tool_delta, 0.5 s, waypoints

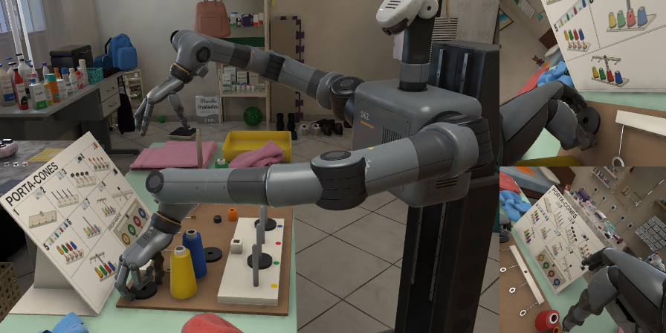R -239 351 1170, 0 100 0, -95 0 -32, 96, tips 17 -13 122, 29 106 123, 6 107 125, -18 107 121. L -248 598 816, -1 100 -1, 77 1 64, 53, tips 16 -10 124, 27 -79 125, 6 -79 125, -13 -41 65. Camera 623, -1 37 93, 100 3 0

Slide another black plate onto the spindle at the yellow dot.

R500500500t500500500 L500499455500499500484t500493500i500503500m500503499r500499495
